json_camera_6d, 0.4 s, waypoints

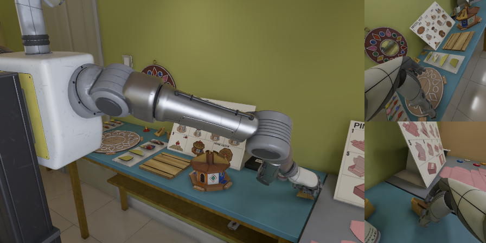R 486 268 1070, 24 68 69, 89 13 -43, 10, tips 17 32 122, 18 69 124, 7 47 80, -11 43 72. L -497 -25 1400, 3 94 33, -91 16 -39, 104, tips 9 10 133, 25 -112 135, 6 -113 135, -11 -113 131. Base. Camera 650, -3 -94 -33
{"right": {"position": [0.486, 0.268, 1.070], "rotation": [0.382, -0.721, 0.577, 0.892, 0.126, -0.434], "gripper": 0.010, "thumb": [0.017, 0.032, 0.122], "index": [0.018, 0.069, 0.124], "middle": [0.007, 0.047, 0.080], "ring": [-0.011, 0.043, 0.072]}, "left": {"position": [-0.497, -0.025, 1.400], "rotation": [0.419, 0.290, -0.860, -0.907, 0.162, -0.388], "gripper": 0.104, "thumb": [0.009, 0.010, 0.133], "index": [0.025, -0.112, 0.135], "middle": [0.006, -0.113, 0.135], "ring": [-0.011, -0.113, 0.131]}, "base": [0.000, 0.000, 0.000]}

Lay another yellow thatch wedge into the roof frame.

{"right": {"position": [0.487, 0.268, 1.069], "rotation": [0.382, -0.722, 0.577, 0.892, 0.125, -0.434], "gripper": 0.003, "thumb": [0.017, 0.036, 0.122], "index": [0.019, 0.064, 0.124], "middle": [0.007, 0.047, 0.081], "ring": [-0.011, 0.044, 0.071]}, "left": {"position": [-0.497, -0.025, 1.399], "rotation": [0.420, 0.289, -0.861, -0.907, 0.163, -0.388], "gripper": 0.104, "thumb": [0.009, 0.010, 0.133], "index": [0.025, -0.112, 0.135], "middle": [0.006, -0.113, 0.135], "ring": [-0.011, -0.113, 0.131]}, "base": [0.000, 0.000, 0.000]}
